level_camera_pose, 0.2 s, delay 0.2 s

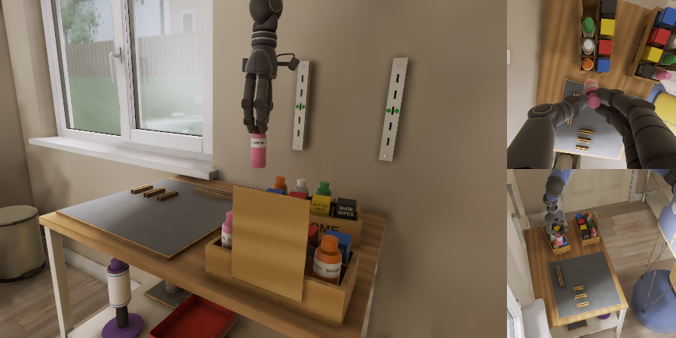R 17 56 696, -1 100 -4, -32 -4 -95, 11, tips 0 -16 177, 15 17 178, -15 17 179. Base. Camera 300, 1 24 97, 100 -4 0
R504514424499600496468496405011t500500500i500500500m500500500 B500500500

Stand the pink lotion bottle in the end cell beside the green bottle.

R528514418498600495468494405000t500510496i500493497m500491496
